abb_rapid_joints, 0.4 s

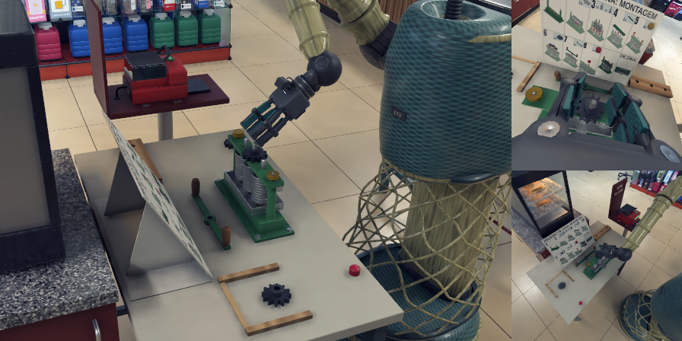R joints 140 18 50 128 66 67 122, 688 -17 234, 77 -14 -63, -19 -98 0, 46. Torso joints 544. Base. Camera 1485 1159 969, -48 -71 -51, -84 54 4
MoveAbsJ [140.1,18.4,50.1,127.5,66.4,67.2,121.9], vmax, fine, tool0;
g_MoveTo 46.3;
Set_torso [543.7];
Set_base [0.0,0.0,0.0];

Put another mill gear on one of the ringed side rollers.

MoveAbsJ [140.3,16.0,53.0,122.4,69.7,65.0,116.4], vmax, fine, tool0;
g_MoveTo 49.2;
Set_base [0.0,0.1,0.0];
